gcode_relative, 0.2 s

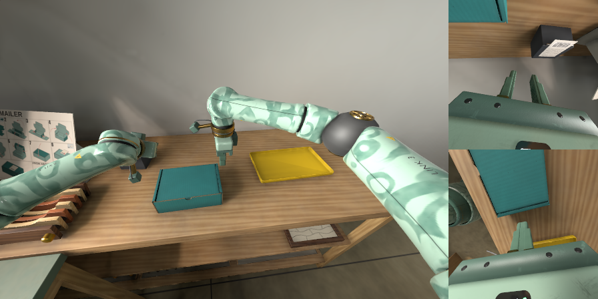R 548 -72 151, -1 1 -100, 100 -4 -1, 0. L 641 195 181, 81 8 -58, 8 97 25, 30. Base. Head -10 39. Camera 170 -14 517, 77 -13 -63, -17 -99 0

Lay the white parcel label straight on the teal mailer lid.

T2 G91 G1 X1.3 Y28.0 Z-3.1 A13.4 B-4.2 C-7.9 S30.0
